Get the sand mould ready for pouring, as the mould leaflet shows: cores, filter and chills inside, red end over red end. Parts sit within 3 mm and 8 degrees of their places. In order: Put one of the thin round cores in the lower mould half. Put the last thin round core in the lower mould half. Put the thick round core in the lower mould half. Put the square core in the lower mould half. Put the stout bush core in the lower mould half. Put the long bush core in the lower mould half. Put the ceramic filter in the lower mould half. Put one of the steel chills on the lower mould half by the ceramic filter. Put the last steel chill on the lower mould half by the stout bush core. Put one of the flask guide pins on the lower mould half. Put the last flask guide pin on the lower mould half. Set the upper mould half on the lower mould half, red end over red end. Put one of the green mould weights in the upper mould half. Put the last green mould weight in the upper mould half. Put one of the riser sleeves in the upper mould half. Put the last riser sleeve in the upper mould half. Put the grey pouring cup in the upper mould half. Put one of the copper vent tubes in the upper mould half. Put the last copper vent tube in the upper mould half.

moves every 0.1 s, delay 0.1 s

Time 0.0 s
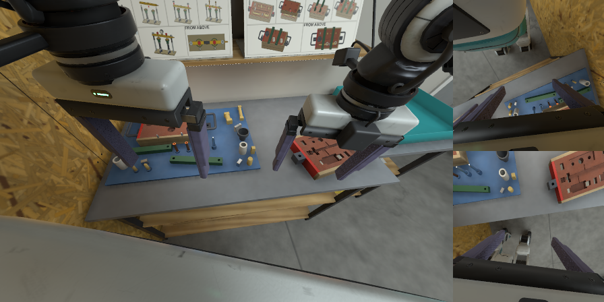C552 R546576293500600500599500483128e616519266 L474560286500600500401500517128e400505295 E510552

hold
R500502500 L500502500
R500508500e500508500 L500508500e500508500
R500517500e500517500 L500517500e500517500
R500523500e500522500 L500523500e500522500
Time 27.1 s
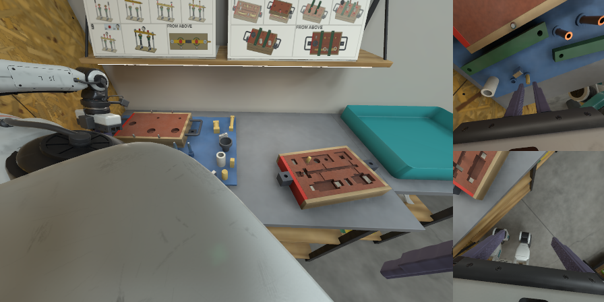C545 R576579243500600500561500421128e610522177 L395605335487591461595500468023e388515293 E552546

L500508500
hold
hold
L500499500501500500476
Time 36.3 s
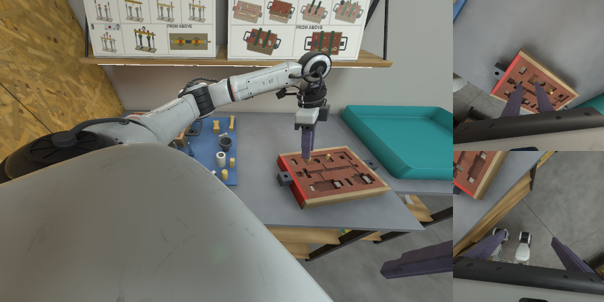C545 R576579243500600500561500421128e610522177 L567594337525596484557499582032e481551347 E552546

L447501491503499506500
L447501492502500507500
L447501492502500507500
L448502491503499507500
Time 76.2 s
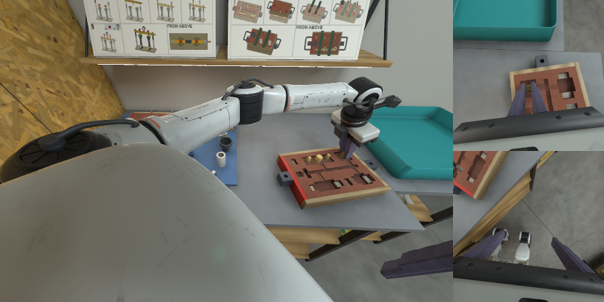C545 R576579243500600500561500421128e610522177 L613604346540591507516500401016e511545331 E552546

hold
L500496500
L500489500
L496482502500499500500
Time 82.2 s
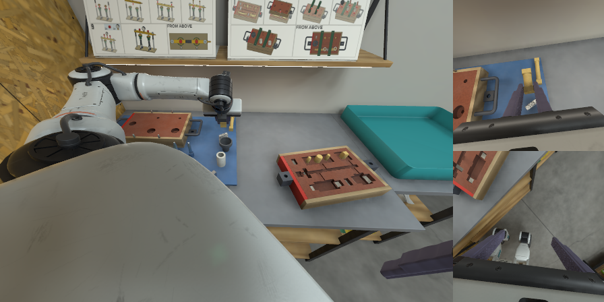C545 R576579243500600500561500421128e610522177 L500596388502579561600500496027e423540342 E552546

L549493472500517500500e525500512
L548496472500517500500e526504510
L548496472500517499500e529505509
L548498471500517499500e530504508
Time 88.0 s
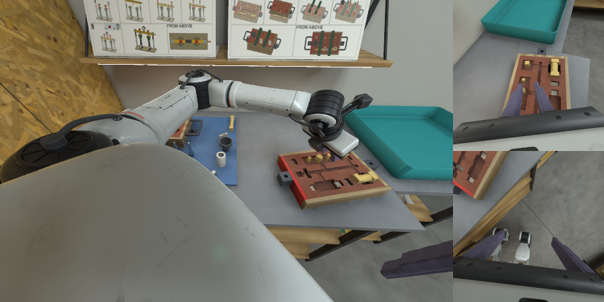C545 R576579243500600500561500421128e610522177 L586593338555578528546500411031e481545348 E552546

L452501535500482501500
L452501534500482501500e467495504
L452501534500482501500
L452501534500482501500
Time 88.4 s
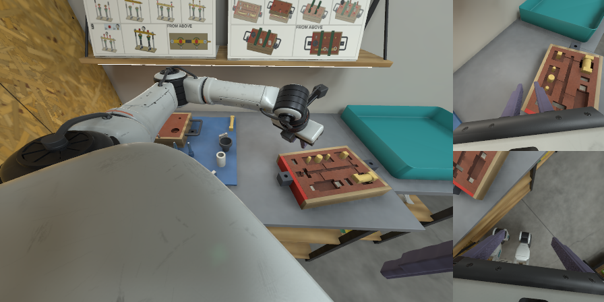C545 R576579243500600500561500421128e610522177 L564593353546578542568500426031e465544351 E552546

L452501534500482501500
L452500534500482500500
L451500534500482500500
L451500533500482501500
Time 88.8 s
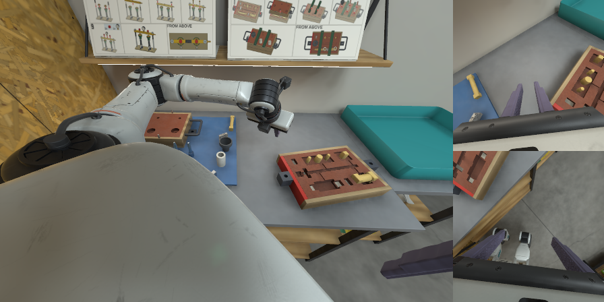C545 R576579243500600500561500421128e610522177 L543593368533579552585499447031e450543350 E552546

L451500533500482501500
L452500533500482501500e471494493
L452501532500483501500e474494492
L454500530500484501500e476495492
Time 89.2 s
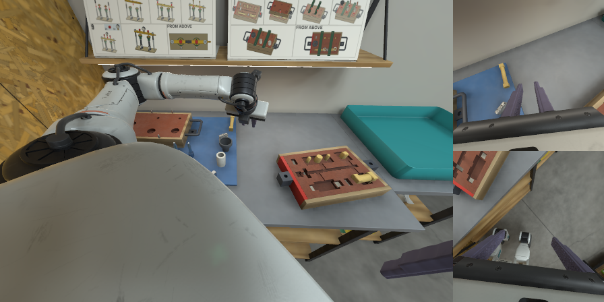C545 R576579243500600500561500421128e610522177 L522593382518579559596500472031e436542347 E552546

L461500525500486500500e482496493
L473500518501489500500
L484501511501494500500
L493501504500498501500
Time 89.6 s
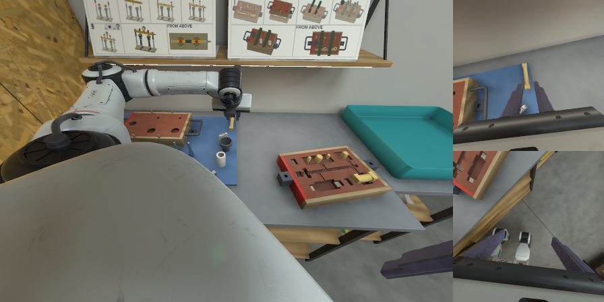C545 R576579243500600500561500421128e610522177 L507593392506579561600500490031e428540344 E552546

hold
hold
L501500500
hold
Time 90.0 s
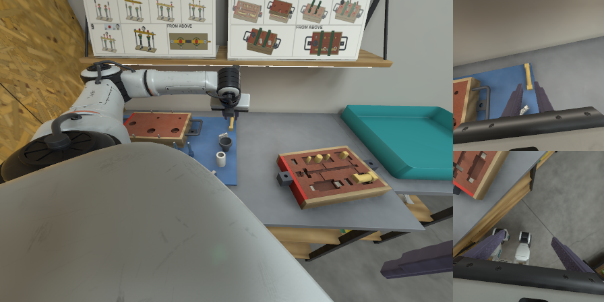C545 R576579243500600500561500421128e610522177 L506593392505579561600500491031e427540344 E552546

hold
L500506506
L501512511
L501518514
L502520514
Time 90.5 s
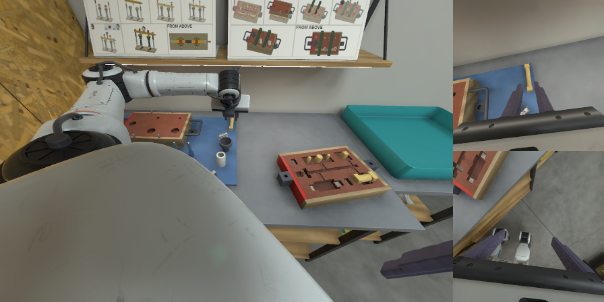C545 R576579243500600500561500421128e610522177 L506596395505579561600501491031e428540344 E552546

L501523509
L501524503
L500521500
L500516500
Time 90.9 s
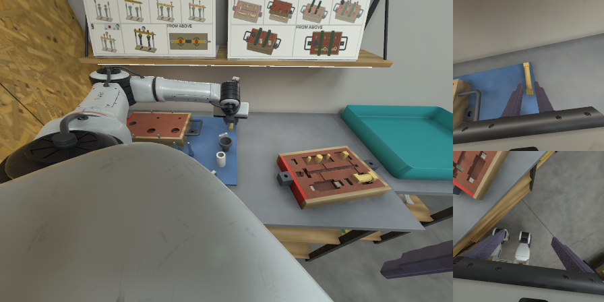C545 R576579243500600500561500421128e610522177 L507606399505579561600500491031e430542345 E552546

L500508500
hold
L500500499
L500500499500500500469
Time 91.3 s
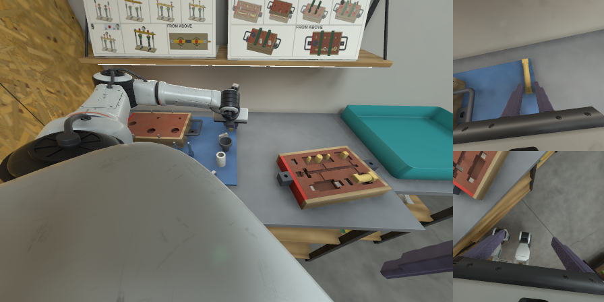C545 R576579243500600500561500421128e610522177 L507610399505579561600500491031e430543345 E552546

hold
hold
hold
hold
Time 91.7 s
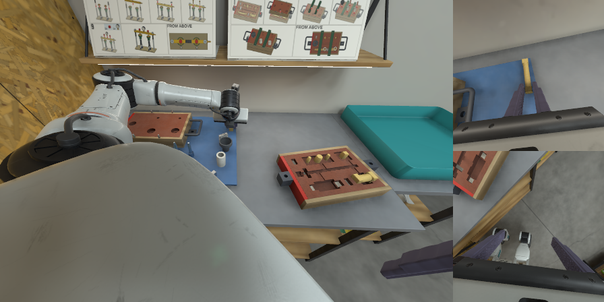C545 R576579243500600500561500421128e610522177 L507610399505579561600500491019e430543345 E552546

hold
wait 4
L500491499
L502481496500501500500
L509472488500506499500
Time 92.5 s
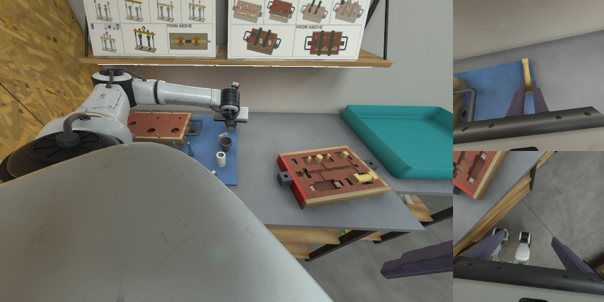C545 R576579243500600500561500421128e610522176 L507608398505579561600500491019e430543345 E552546

L518469478500511500500
L526474469500514500500
L530482463500516500500
L532489461500518500500
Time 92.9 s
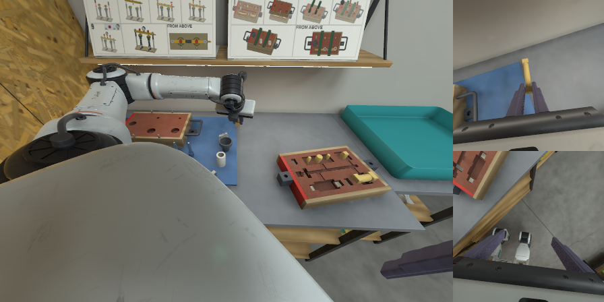C545 R576579243500600500561500421128e610522177 L516596387516579559596500474019e429541345 E552546

L532493461500518500500e508498504
L532495461500518500500e511496505
L532496460500518500500e514500505
L531497460499518500500e515503505
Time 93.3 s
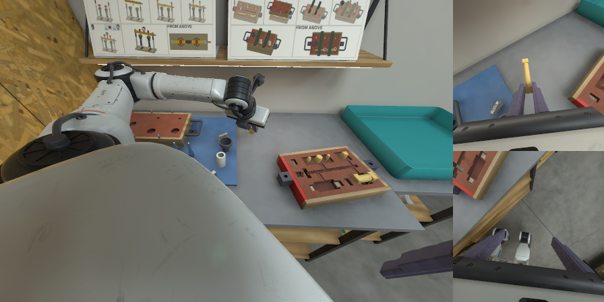C545 R576579243500600500561500421128e610522177 L529593370531579553586501449019e433540346 E552546

L531497459499518500500e517503505
L531496459500518499500e519501505
L531497459500518499500
L531497459500518500500
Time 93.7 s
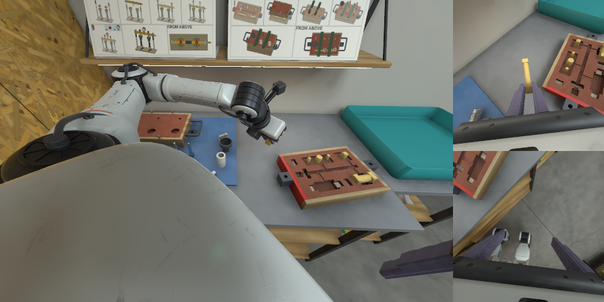C545 R576579243500600500561500421128e610521177 L543592352545579543569500427019e441541349 E552546

L530496460499518500500
L530497460499518500500
L530498459500518499500
L530500458500518499500e529502501
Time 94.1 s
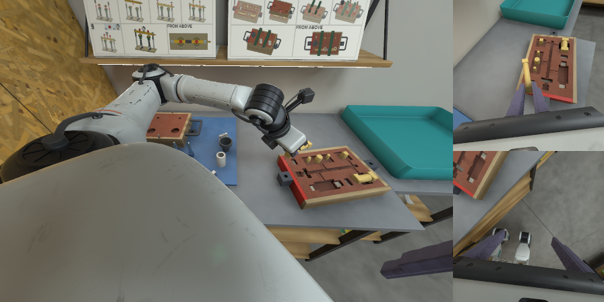C545 R576579243500600500561500421128e610522177 L556590334554579529546500411019e452543351 E552546

L529504459500518500500e530501500
L527510462500517500500e528503499
L523517467499514499500
L515518479499509499500
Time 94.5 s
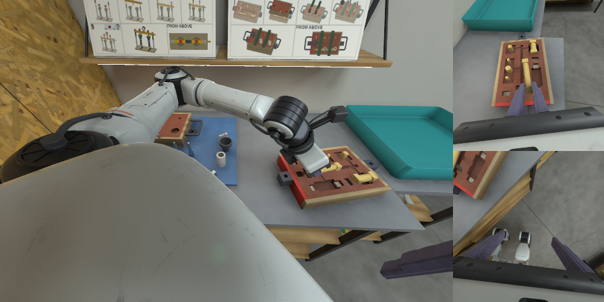C545 R576579243500600500561500421128e609522177 L569593317560579514522501403019e466544351 E552546

L506517491500504500500
L501511497
hold
hold
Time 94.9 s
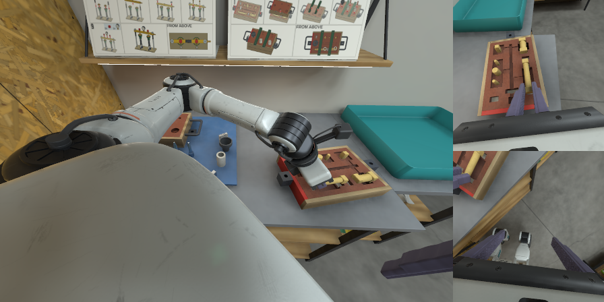C545 R576578243500600500561500421128e610522177 L571599313560579510516500401019e470547350 E552546

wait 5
L500501500
L501503500
L501504500
L500504500
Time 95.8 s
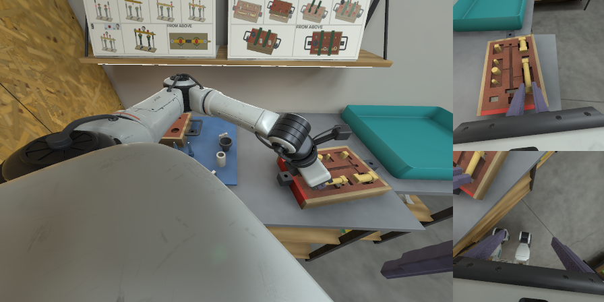C545 R576578243500600500561500421128e610522177 L572600313560579510517500401019e470548350 E552546

L500504500500500499500
L500505500
L499505500
L500504500
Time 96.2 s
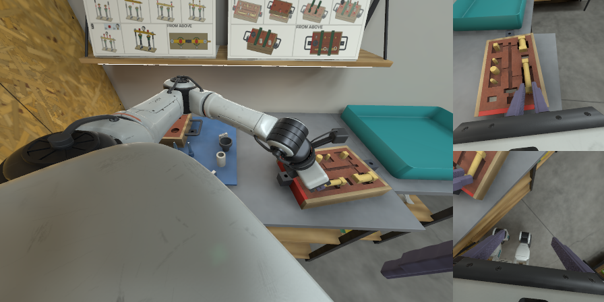C545 R576578243500600500561500421128e610522177 L572602313561579510516500401019e469549350 E552546

L500504500
L500503500
hold
hold
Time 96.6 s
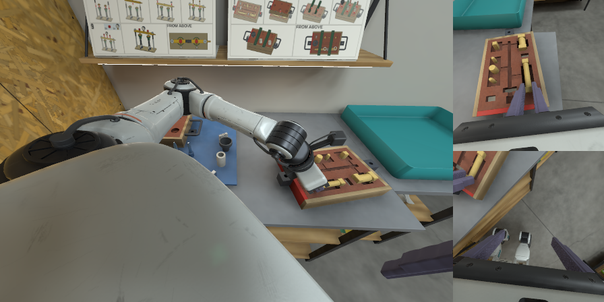C545 R576578243500600500561500421128e610522177 L572603313561579510516500401019e469550350 E552546

L500500500500500500510
L500500500500500500509
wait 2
L500499500
L499492501
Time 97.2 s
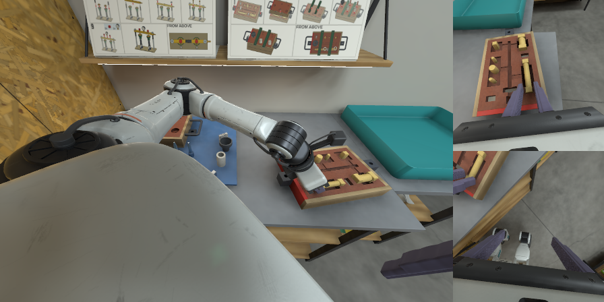C545 R576578243500600500561500421128e610522177 L572603313561579510516500401028e469550350 E552546

L497484503
L487480511500498502500
L475481520499497504495
L465485529499496506500
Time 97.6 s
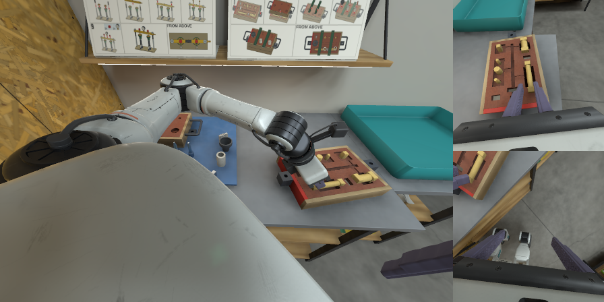C545 R576578243500600500561500421128e609522177 L569598315560579511518500402028e467547350 E552546

L458491534498495507500e458484499
L456496536498494507500
L455500536498494508500
L455501536498494508500
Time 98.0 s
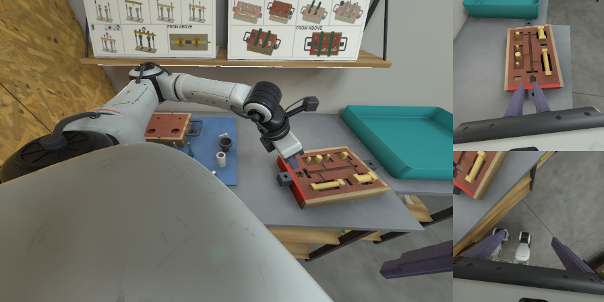C545 R577579243500600500561500421128e610522177 L552594329552585513525500403023e448541350 E552546

L455500537498494508500
L455501536498495508500
L455501536498495508500
L455501536498494507500
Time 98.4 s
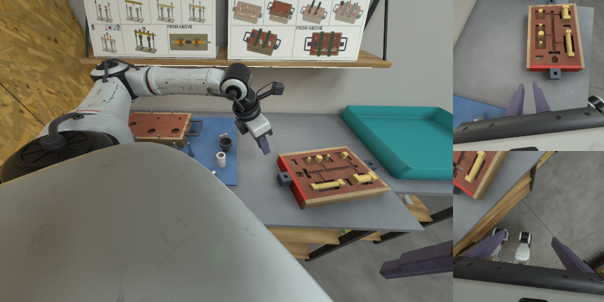C545 R576579243500600500561500421128e610522177 L532594345541590514533500406023e430539345 E552546

L455501536497494507500
L455502536497494508500
L456501536497494508500
L456501535497494507500
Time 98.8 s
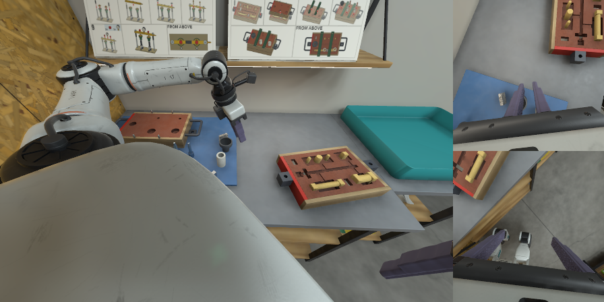C545 R576579243500600500561500421128e610522177 L512594361530595513541499409023e418537339 E552546

L458501532497495506500
L468501525498496505500
L479501517499497504500
L490501509
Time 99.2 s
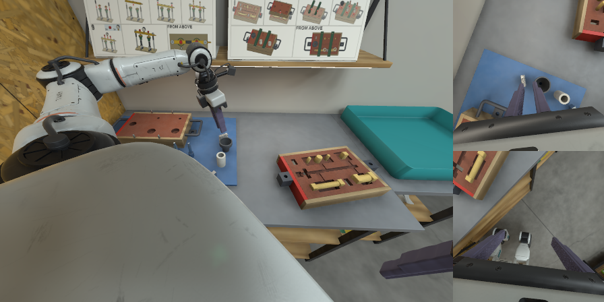C545 R577579243500600500561500421128e610522176 L495595374521597510547499412023e413536336 E552546

hold
hold
hold
hold
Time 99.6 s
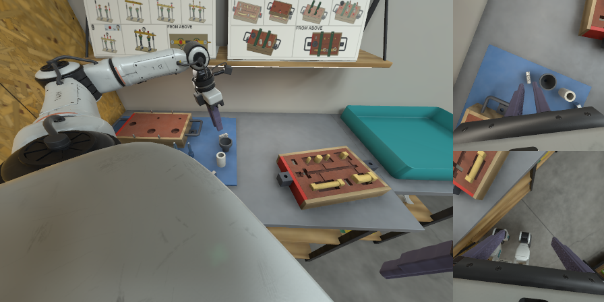C545 R576579243500600500561500421128e610522177 L493595376519598510549500413023e413536335 E552546

L504505502
L509510504500501500500
L513515506500502500500
L513518506500503500500
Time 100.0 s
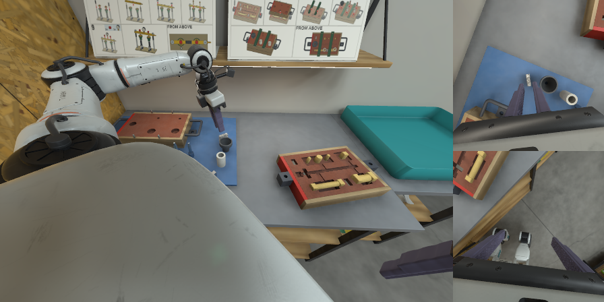C545 R576579243500600500561500421128e610522177 L495598377519598510548500412023e415536337 E552546

L508520504
L503521502
L500518500
L500514499
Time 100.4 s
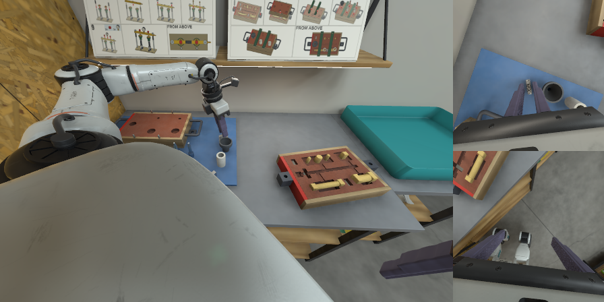C545 R576579243500600500561500421128e610522177 L498607379518598509546500411023e418538339 E552546

L500508500
hold
hold
L500499500500500500477
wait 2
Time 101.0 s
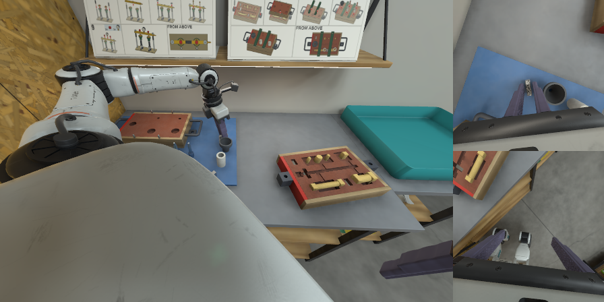C545 R576579243500600500561500421128e610522177 L498610379519598509546500411023e418538339 E552546

hold
hold
hold
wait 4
L500491499
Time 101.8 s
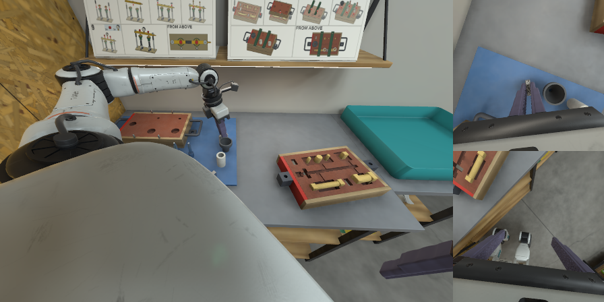C545 R576579243500600500561500421128e610522177 L498610379519598509546500411011e418538339 E552546

L500480497500499500500
L503469493500496500500
L509464489500492500500
L520473486500489500500
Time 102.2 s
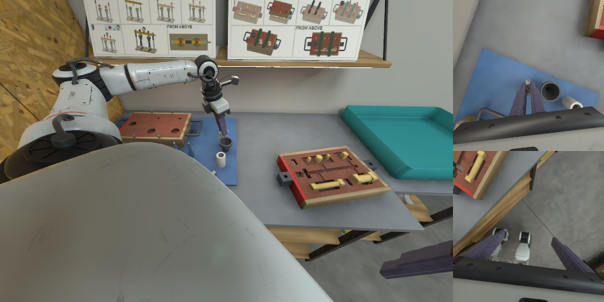C545 R576579243500600500561500421128e610522177 L499602377519598510548500412011e418537339 E552546

L529487484500486500500
Re500500499 L534495480500483500500e527500514
L536497474500482500500
L535496471500482500500
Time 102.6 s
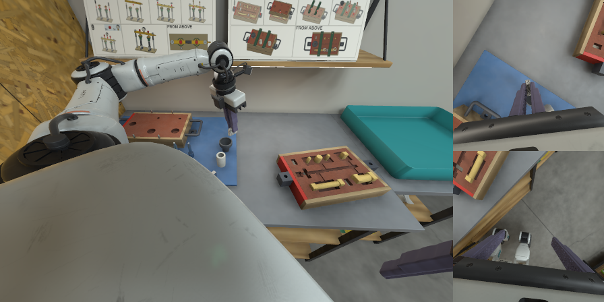C545 R576579243500600500561500421128e610522176 L510594370516598514565500424011e426538343 E552546

L534498469499482500500
L535498469499482500500
L536498470499482500500
L537499471499482500500e550498507
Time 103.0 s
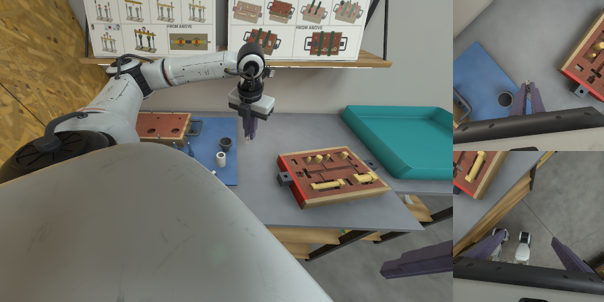C545 R576579243500600500561500421128e610522177 L525592357511598517583500445011e443538349 E552546

L537501473499482500500e551497504
L538502475500482500500e552498500
L539504476501481499500
L540506478501482499500
